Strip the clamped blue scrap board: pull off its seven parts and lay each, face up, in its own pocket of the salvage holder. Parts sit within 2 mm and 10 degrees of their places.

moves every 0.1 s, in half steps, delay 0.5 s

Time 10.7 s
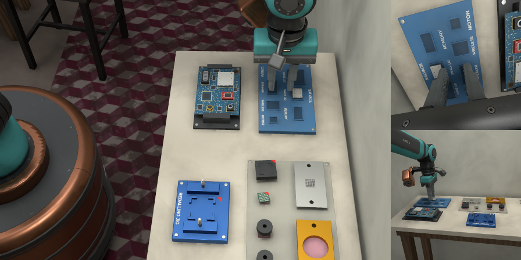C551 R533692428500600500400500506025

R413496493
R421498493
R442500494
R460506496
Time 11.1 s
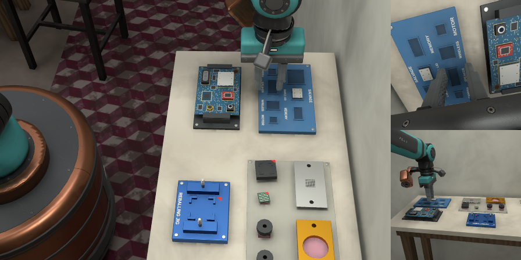C551 R525691428500600500400500506029

R478512499
R490518500
R496518501
R498516500
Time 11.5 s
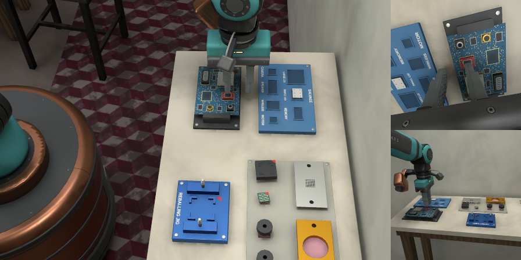C551 R511691427500600500400500506029

R498508500
hold
hold
R498498500
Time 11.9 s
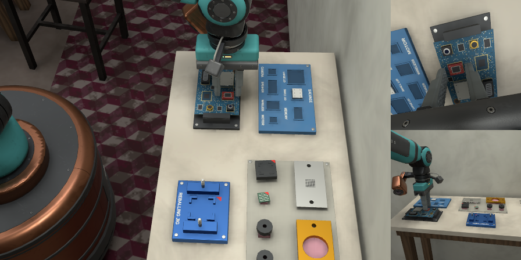C551 R507694426500600500400500506029

hold
hold
R498498500502500500471
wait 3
R498494500
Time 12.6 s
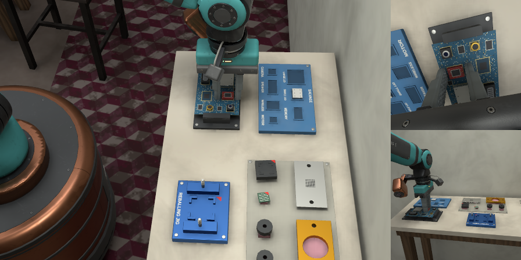C551 R507696426500600500400500506029

R498490500
R498484500
R498476500
R498476500
R498476501
R498482501
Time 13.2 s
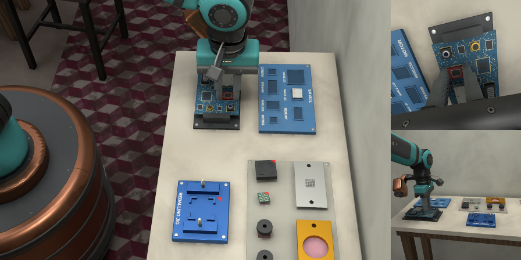C551 R507696426500600501400500506022

R498488500
hold
hold
hold
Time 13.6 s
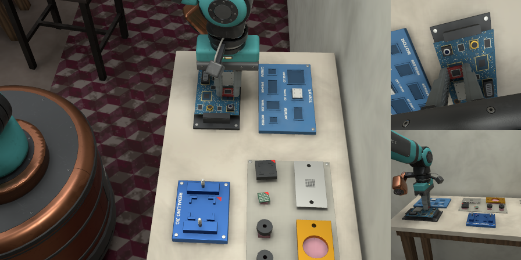C551 R507693426500600501400500506022

R513498497
R532498494
R564500485
R585502480498500500500
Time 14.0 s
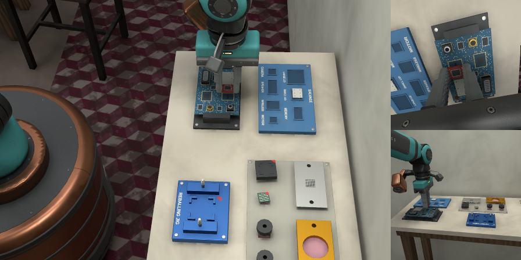C551 R507691426500600501400500506022

R592510479
R580516483
R556520489
R533520492
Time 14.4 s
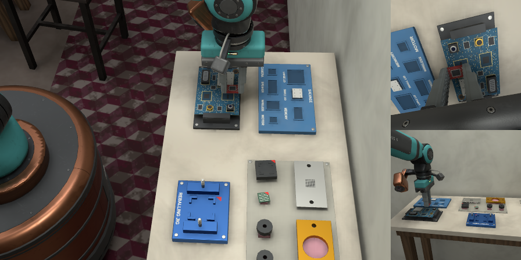C551 R511691426500600501400500506022

R516522496
R505520497
R500516500
R498510500
